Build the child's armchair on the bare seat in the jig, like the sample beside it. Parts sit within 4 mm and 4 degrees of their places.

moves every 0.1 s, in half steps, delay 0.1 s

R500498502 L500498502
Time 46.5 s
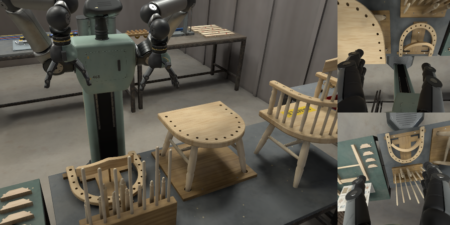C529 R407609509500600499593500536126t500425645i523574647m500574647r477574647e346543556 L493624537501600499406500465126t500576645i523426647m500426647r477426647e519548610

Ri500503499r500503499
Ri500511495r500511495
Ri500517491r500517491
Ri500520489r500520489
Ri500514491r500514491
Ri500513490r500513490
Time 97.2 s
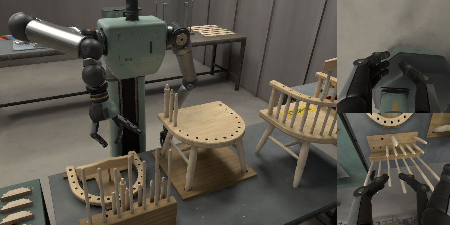C529 R453644463519596481589491544022t500479645i523603629m500519647r477601631e375560512 L505810692500600500543500410020t500520645i523482646m500482646r477482646e537673667

R493596474
R500594482498500500500e512560476
R504598486
R504594490
R504580492
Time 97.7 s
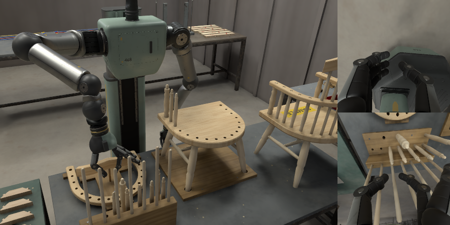C529 R452674455519596481589491544022t500479645i523603629m500519647r477601631e378576505 L505810692500600500543500410020t500520645i523482646m500482646r477482646e537673667

R504560494
R504540496
R502518500
hold
R498498502
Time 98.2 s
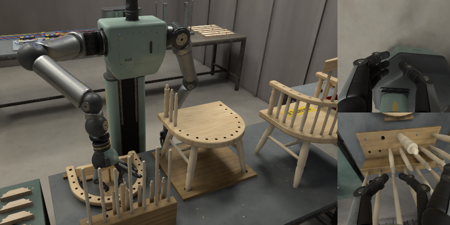C529 R453686454519596481589491544022t500479645i523603629m500519647r477601631e382584503 L505810692500600500543500410020t500520645i523482646m500482646r477482646e537673667

hold
R500500500
R502508498
R504516494500500502500
R504520492
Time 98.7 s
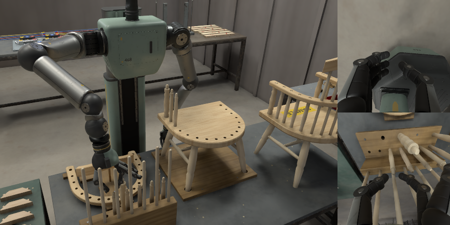C529 R453687453519596481589491544022t500479645i523603629m500519647r477601631e382584502 L505810692500600500543500410020t500520645i523482646m500482646r477482646e537673667

R504522494t500502500m500498500r500502498
R502522498t500503499i500499501m500495498r500501499
R500516500t500506498i500495504m500490496r500499501e506504498
R498510502t500503500i500500499m500497500r500502498e508498498
R500502502t500504500i500501499m500497501e502498500
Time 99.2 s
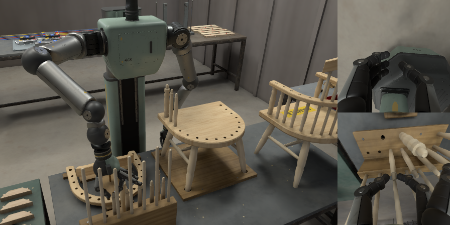C529 R454693452518596481589492544015t500482644i523601630m500514646r477600631e385587501 L505810692500600500543500410020t500520645i523482646m500482646r477482646e537673667

R500500502t500503501m500499502e500502500
Rt500504501m500496501
Rt500504500m500495500
R500496502t500501500m500498500
R500480502t500503498i500498501m500494497r500501499
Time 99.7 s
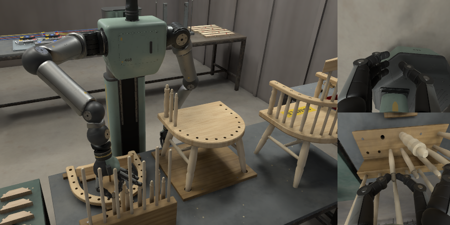C529 R454693452519596481589492544008t500486645i523603629m500511647r477600631e386587501 L505810692500600500543500410020t500520645i523482646m500482646r477482646e537673667

R500460502t500506497i500494505m500489495r500499501
R498438504t500508496i500494505m500487493r500495504
R498422506i500494505m500488494r500493505
R498408508t500509497i500494505m500488495r500493506
R498394508i500493505r500493505e486446516
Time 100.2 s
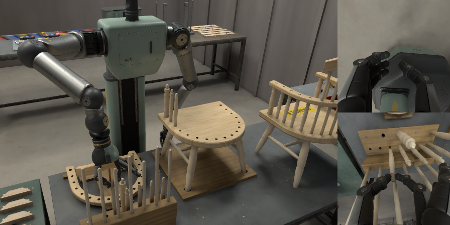C529 R453679452519596480589492544006t500486644i523596634m500510646r477594636e382581503 L505810692500600500543500410020t500520645i523482646m500482646r477482646e537673667

R496388508i500493504r500493504e488444518
R496390510t500508497i500493504m500487495r500494504e490448518
R498392510i500493504r500495503e492452518
R500392512i500493504m500487494r500494503e494452520
R508394522i500493504r500496502
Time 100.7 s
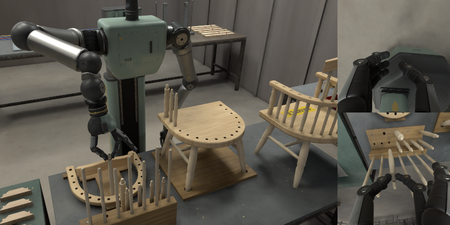C529 R453652454519596480589492544006t500487645i523587640m500510647r477587641e378567508 L505810692500600500543500410020t500520645i523482646m500482646r477482646e536673667

R517398534500498502500i500493503r500497501
R531416551i500495503r500497501
R545434565500496500500e520452518
R556456577500494500500r500496502e526450519
R562478585500494500500e532464511
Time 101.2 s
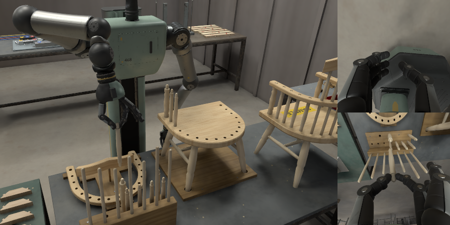C529 R459627465519596480588492546005t500487645i523579645m500510646r477580644e380555513 L505810692500600500543500410020t500520645i523482646m500482646r477482646e537673667

R564494585500494500500e536478503
R566498585502494500500e542482499
R564500585502494500500e546484499
R564500585500494500500e550484499
R566500587500494498500e556484501
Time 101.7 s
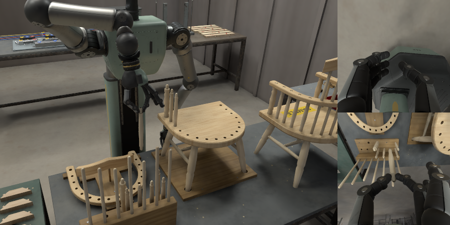C529 R477625489519596482586492551005t500487645i523578645m500510646r477578645e390547514 L505810692500600500543500410020t500520645i523482646m500482646r477482646e537673667

R566500587500494498500e560484503
R564500587502492500500e566484507
R564500585502492500500e570484509
R566500585500494500500e574486513
R562500581500494498500e572488517
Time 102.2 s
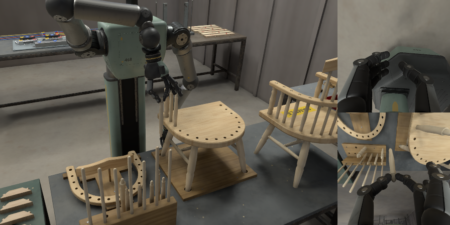C529 R497626515521596483582492557005t500487645i523578645m500510646r477578645e408543516 L505810692500600500543500410020t500520645i523482646m500482646r477482646e537673667

R551500569
R535498549500496500500
R516498524500498500500
hold
hold
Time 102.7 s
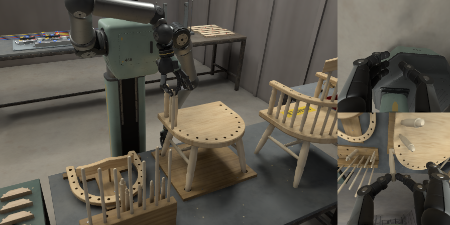C529 R508626528521596483580493559005t500487645i523578645m500510646r477578645e423540520 L505810692500600500543500410020t500520645i523482646m500482646r477482646e537673667

hold
hold
hold
R510502510
R524504520
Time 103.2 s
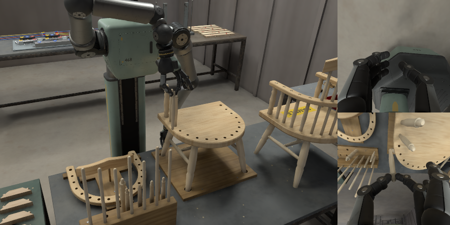C529 R508626528521596484580492559005t500487645i523578645m500510646r477578645e422540520 L505810692500600500543500410020t500520645i523482646m500482646r477482646e537673667

R535506529
R537508533
R527510527502500500500
R512512514
R502516504
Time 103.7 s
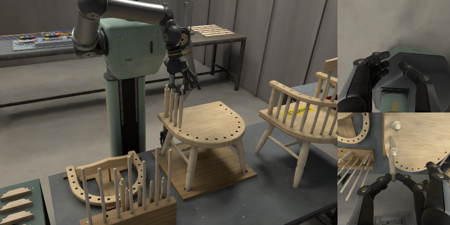C529 R516628535521596484580492559005t500487645i523578645m500510646r477578645e433541522 L505810692500600500543500410020t500520645i523482646m500482646r477482646e537673667

R498516502
R498516502
R498516502e506502500
R496510502
R496502500
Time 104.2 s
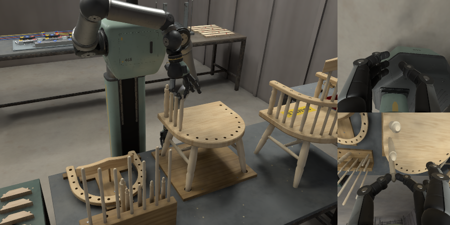C529 R517633535521597485580492559005t500487645i523578645m500510646r477578645e435543522 L505810692500600500543500410020t500520645i523482646m500482646r477482646e537673667

hold
hold
R498504502
R498512502t500506498m500490496
R496514502t500502499m500497499
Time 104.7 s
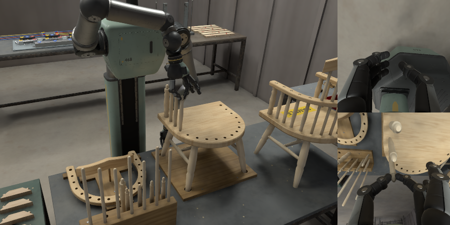C529 R517634535521597485580492559005t500487645i523578645m500510646r477578645e435543521 L505810692500600500543500410020t500520645i523482646m500482646r477482646e537673667

R496512500t500499500m500501500
hold
R498500502t500499500
R498498502t500499500m500501500
Rt500496500m500503500
Rt500493500i500508496m500507500r500508496
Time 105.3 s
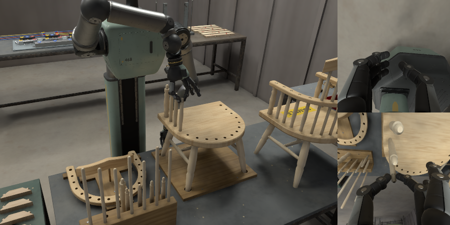C529 R517637535521597485580492559009t500485645i523578645m500512647r477578645e436545521 L505810692500600500543500410020t500520645i523482646m500482646r477482646e537673667

R498494500t500494500i500514492r500514492
R498478502t500497500i500517489m500504500r500519488
R496462500i500516489r500515490
R488446492i500512491r500511492
R478442480500502500500i500508494r500508494
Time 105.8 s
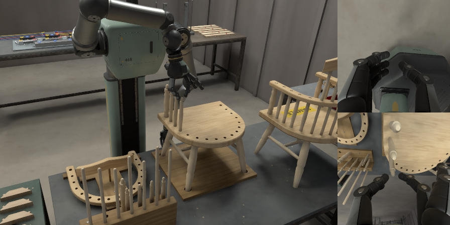C529 R517631535521597485580492559021t500480645i523596634m500518647r477596634e434543522 L505810692500600500543500410020t500520645i523482646m500482646r477482646e537673667

R459462455500504500500i500504496
R439484431500506500500e430498481
R430498419500506500500e422504478
R428500417500506500500i500502498e420510478
R430500421500506500500i500502498e426514481
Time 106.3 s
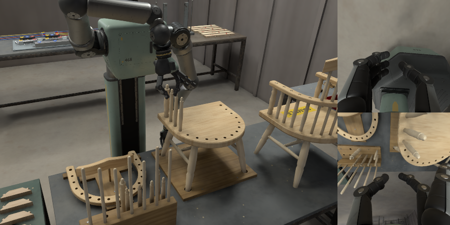C529 R503624519521596484583492556021t500480645i523598633m500518647r477602629e418541518 L505810692500600500543500410020t500520645i523482646m500482646r477482646e537673667

R432498423498506500500e428514485
R432500423498506500500e432514491
R430502419500506500500i500502498
R430506417500506500500
R432514419498506500500
